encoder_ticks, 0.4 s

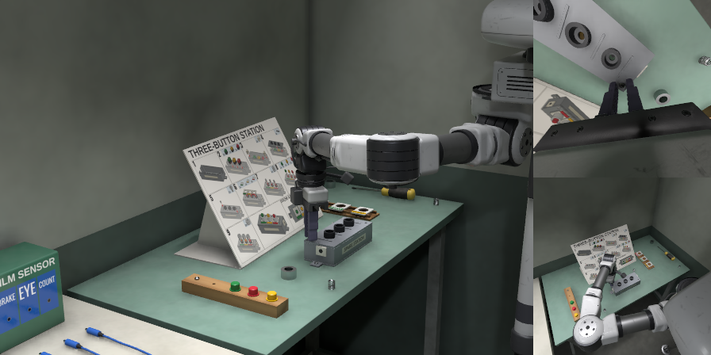R joints -81 94 96 122 89 83 90, 623 141 65, 0 0 -100, -75 66 0, 16. Torso joints 629. Camera -208 1552 675, 54 -80 -28, -83 -56 -1
1126,3121,3137,3439,3062,2991,3077,16,629

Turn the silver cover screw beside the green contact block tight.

1128,3130,3139,3438,3055,2986,2423,16,627
